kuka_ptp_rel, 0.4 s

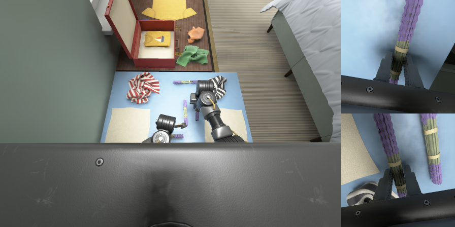R joints 15 -4 -15 76 17 -91 4, 498 -165 842, 0 0 -100, 8 100 0, 23. L joints 4 0 -57 91 43 -94 102, 318 18 834, 0 0 -100, -100 4 0, 23. Torso joints 945. Base. Head 0 66. Camera 110 0 1617, 41 0 -91, 0 -100 0

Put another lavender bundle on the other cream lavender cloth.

R: PTP_REL {A1 -5.52, A2 4.22, A3 -1.90, A4 12.21, A5 6.57, A6 -6.43, A7 8.19}
R: GRIP(20.6)
L: PTP_REL {A1 -0.95, A2 3.85, A3 3.89, A4 5.00, A5 -0.29, A6 -2.09, A7 -3.47}
L: GRIP(20.9)
